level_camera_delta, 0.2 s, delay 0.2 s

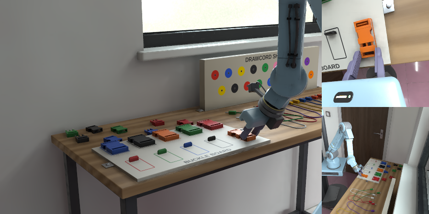R 249 331 1024, -31 83 47, 84 0 55, 33. Base. Camera 1160, -1 24 97, 100 3 0

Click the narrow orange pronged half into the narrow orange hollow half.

R494500510500500500490 B500500500
